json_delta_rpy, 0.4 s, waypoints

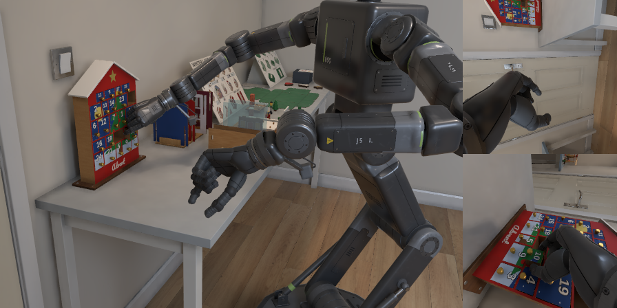R 616 -323 129, 66 -45 -61, 56 83 0, 16, tips 15 25 124, 15 65 126, 7 45 62, -10 42 56, -22 42 51. L 518 375 200, 66 23 -71, -34 94 0, 28, tips 15 -17 124, 15 -76 125, 6 -44 74, -10 -40 66, -22 -39 59. Base. Camera 672 1113 587, -25 -90 -35, -96 26 3

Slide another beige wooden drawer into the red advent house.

{"right": {"position": {"x": -5.0, "y": 3.5, "z": -0.6}, "rotation": {"roll": -0.6, "pitch": -0.7, "yaw": 0.0}, "grip": 0.21, "thumb": {"thumb_x": -0.4, "thumb_y": -3.1, "thumb_z": -0.2}, "index": {"index_x": 0.0, "index_y": 2.8, "index_z": -0.1}, "middle": {"middle_x": 0.0, "middle_y": -0.8, "middle_z": 0.7}, "ring": {"ring_x": -0.2, "ring_y": 0.2, "ring_z": -0.1}, "little": {"little_x": 0.4, "little_y": 0.0, "little_z": -0.2}}, "left": {"position": {"x": -0.4, "y": -0.1, "z": 0.2}, "rotation": {"roll": 0.1, "pitch": -0.1, "yaw": -0.3}, "thumb": {"thumb_x": 0.4, "thumb_y": 0.8, "thumb_z": 0.0}, "index": {"index_x": 0.0, "index_y": -1.0, "index_z": 0.9}, "middle": {"middle_x": 0.0, "middle_y": 0.0, "middle_z": 0.1}, "ring": {"ring_x": 0.0, "ring_y": 0.0, "ring_z": -0.2}, "little": {"little_x": 0.1, "little_y": -0.1, "little_z": -0.3}}}
